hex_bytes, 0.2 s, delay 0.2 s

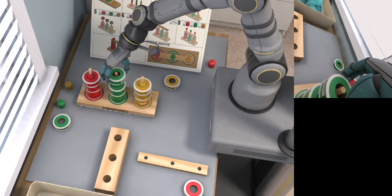R -81 929 720, -3 100 2, -86 -1 -51, 51, tips 13 7 105, 20 71 106, 6 71 106. Base. Camera 1848, 1 83 56, 100 -2 0

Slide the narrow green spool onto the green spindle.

7FA7FC8638008008008CD800800800800800800800800800800800800
